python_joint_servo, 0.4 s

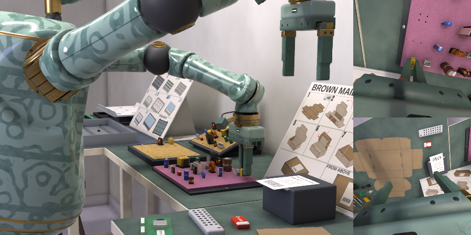R joints 139 58 -109 78 -126 138 147, 508 -426 322, 0 0 -100, 0 100 0, 110. L joints 104 -3 -115 56 132 -86 86, 580 -11 40, 1 1 -100, -10 99 1, 9. Torso joints 265. Base. Camera 26 -1262 374, 28 95 -14, 96 -28 0
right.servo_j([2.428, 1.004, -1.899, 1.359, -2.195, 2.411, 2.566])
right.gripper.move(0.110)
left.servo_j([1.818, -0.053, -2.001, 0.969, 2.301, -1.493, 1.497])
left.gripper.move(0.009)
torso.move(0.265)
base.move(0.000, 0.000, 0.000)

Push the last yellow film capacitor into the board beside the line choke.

right.servo_j([2.429, 1.004, -1.899, 1.360, -2.196, 2.411, 2.567])
left.servo_j([1.845, -0.013, -1.993, 1.033, 2.300, -1.498, 1.487])
left.gripper.move(0.000)
